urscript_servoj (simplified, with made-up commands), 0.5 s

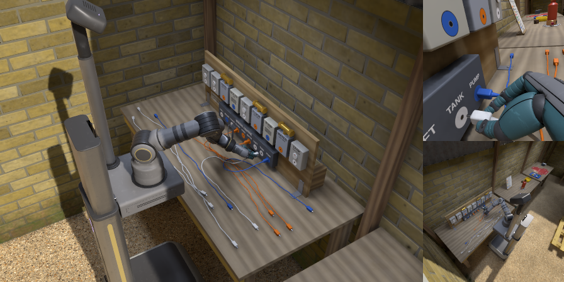R joints 29 65 45 110 47 -80 25, 570 -33 67, 80 -2 -60, -2 -100 0, 3, tips 13 27 105, 14 48 106, 5 37 53. Torso joints 584. Base. Camera -296 -1196 1318, 37 68 -63, 87 -49 -1
servoj([0.5137, 1.1338, 0.7858, 1.9176, 0.8190, -1.3878, 0.4450])
rq_move(244)
set_thumb([0.013, 0.027, 0.105])
set_index([0.014, 0.048, 0.106])
set_middle([0.005, 0.037, 0.053])
set_torso([0.584])
set_base([0.000, 0.000, 0.0000])

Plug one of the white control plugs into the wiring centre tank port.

servoj([0.4933, 1.1624, 0.7753, 1.8705, 0.8256, -1.3889, 0.4404])
rq_move(255)
set_thumb([0.015, 0.040, 0.101])
set_index([0.015, 0.037, 0.102])
set_base([0.000, 0.000, -0.0001])
